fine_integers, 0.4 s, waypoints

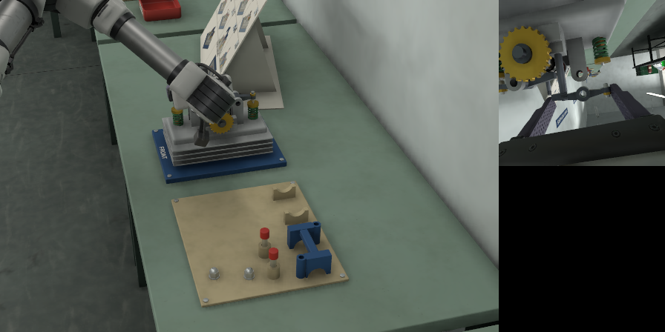R 745 173 1007, 35 87 -35, -93 35 -7, 90. Base. Camera 82 -1001 1695, 47 69 -55, 83 -56 -1
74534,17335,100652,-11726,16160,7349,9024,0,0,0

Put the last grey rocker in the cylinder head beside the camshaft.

74594,17547,100445,-11900,15890,7151,8025,-4,1,0
